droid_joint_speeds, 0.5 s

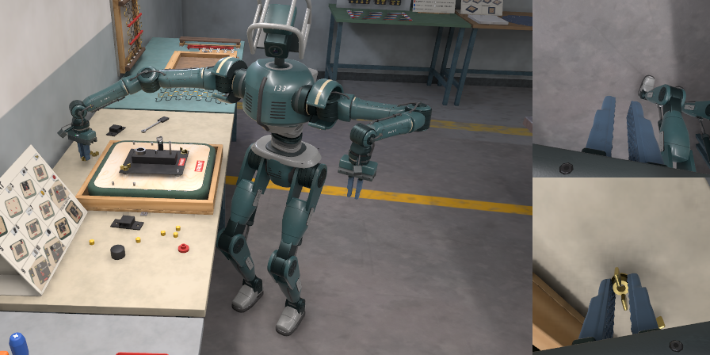R joints 86 64 -119 36 -64 70 -38, 438 -664 32, 0 -1 -100, 11 -99 1, 15. L joints 72 102 -67 120 97 -93 26, 296 453 187, -1 -1 -100, 11 -99 1, 14. Torso joints 399. Base. Camera 1635 917 1030, -75 -44 -50, -53 85 4

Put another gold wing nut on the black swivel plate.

[0.80, 0.31, 0.05, 0.71, -0.54, 0.55, 0.49, 0.91, 0.00, -0.01, 0.00, 0.00, 0.00, 0.00, 0.00, 0.87, 0.000, 0.000, 0.000, 0.000]
